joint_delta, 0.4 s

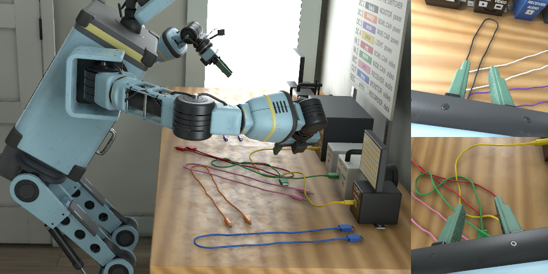R joints 117 50 -89 69 -46 82 -85, 585 -267 89, -13 70 -70, 98 18 0, 47. L joints 29 65 24 130 -113 79 21, 480 415 147, 70 -13 -70, -16 -99 2, 30. Torso joints 351. Base. Camera 250 -1867 679, 6 94 -33, 100 -5 4

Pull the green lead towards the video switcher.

R490491499500496500487472 B500500500
